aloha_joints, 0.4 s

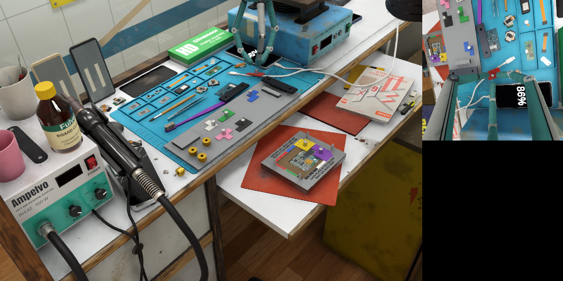R joints 128 18 -102 21 -65 106 -136, 820 -181 822, -16 22 -96, 76 -60 -26, 19, tips 0 -16 199, 14 8 199, -14 8 199. Torso joints 77. Base. Camera 235 498 1339, 57 -49 -65, -70 -71 -8
[2.226, 0.312, -1.785, 0.361, -1.126, 1.857, -2.367, 0.11, 0.000, -0.016, 0.199, 0.014, 0.008, 0.199, -0.014, 0.008, 0.199, 0.077, 0.000, 0.000, 0.000]

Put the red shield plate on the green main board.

[2.202, 0.336, -1.774, 0.418, -1.123, 1.829, -2.340, 0.06, 0.000, -0.012, 0.199, 0.010, 0.005, 0.199, -0.010, 0.006, 0.199, 0.077, 0.000, 0.000, 0.000]
